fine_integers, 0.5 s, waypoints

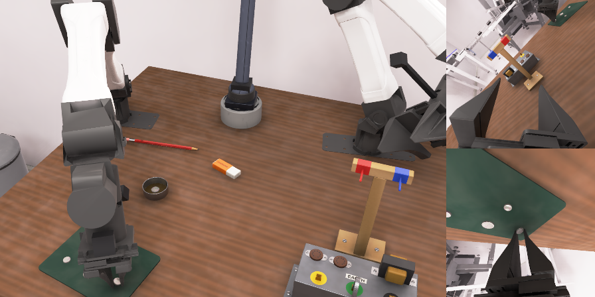R 520 -107 17, 39 16 -91, -40 92 -1, 13. L 252 314 157, 85 -40 -33, -50 -47 -73, 75. Camera 906 151 609, -77 -17 -61, -21 98 -1
51955,-10697,1659,-5567,26523,1081,1287,25217,31364,15706,-18787,14582,-16427,7500

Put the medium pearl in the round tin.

48659,-10694,5511,-6047,26171,1214,1168,25219,31361,15709,-18786,14585,-16429,7500
